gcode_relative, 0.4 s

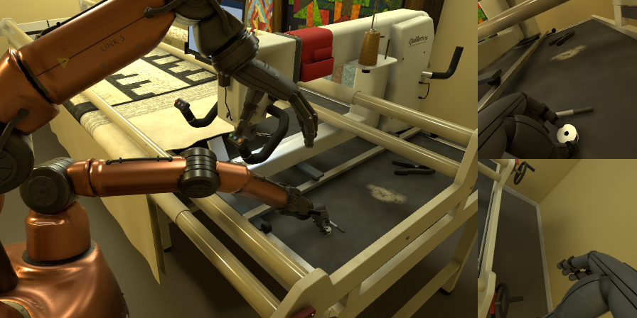R 525 35 557, 0 0 -100, 100 0 0, 81, tips 13 -10 103, 18 89 104, 3 90 105, -11 90 102. L 691 455 14, 45 -10 -89, -31 -95 -5, 11, tips 13 -21 104, 13 -54 105, 6 -37 56, -8 -34 50. Camera 539 -437 800, -12 84 -52, 99 13 -1

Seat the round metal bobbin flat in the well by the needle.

T2 G91 G1 X-22.9 Y-6.6 Z39.8 A-0.1 B0.5 C1.8 S0.0
